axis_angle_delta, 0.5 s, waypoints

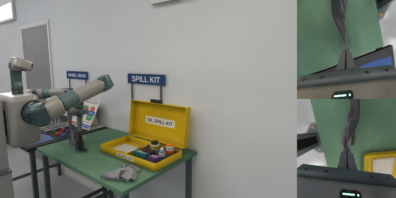R 479 33 181, -3 1 -100, 97 -24 -3, 2. L 537 272 181, -3 1 -100, -97 24 3, 2. Base. Camera -503 -1559 697, 73 66 -16, 67 -74 -1

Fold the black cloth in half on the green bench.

right position: -2.9 5.2 1.6; rotation: 0.07 0.12 -0.99 20.6; gripper: 0.1
left position: 5.3 1.6 1.6; rotation: 0.06 0.10 -0.99 20.5; gripper: 0.0
base: 0.1 -0.1 0.0
